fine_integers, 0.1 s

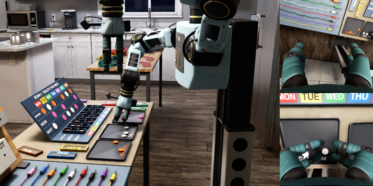R 355 -181 34, 21 -4 -98, -18 -98 1, 22, tips 19 -19 109, 19 19 109, -19 19 109, -19 -19 109. L 358 312 400, 0 0 -100, 0 -100 0, 112, tips 19 66 131, 19 -66 131, -19 -66 131, -19 66 131. Base. Camera 318 1277 572, -3 -96 -26, -100 4 -1
35462,-18065,3404,30867,-2750,3263,2217,1857,-1928,10936,1857,1909,10900,-1857,1920,10909,-1857,-1890,10932,35805,31219,39971,31408,6,-30,11170,1857,6609,13105,1857,-6611,13102,-1857,-6610,13103,-1857,6611,13102,0,0,0

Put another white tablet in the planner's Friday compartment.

34703,-17522,2976,30900,-2749,3196,2264,1857,-1943,10944,1857,1951,10903,-1857,1908,10943,-1857,-1909,10937,35804,31187,39981,31397,6,-27,11170,1857,6609,13105,1857,-6611,13102,-1857,-6610,13103,-1857,6611,13102,1,2,2
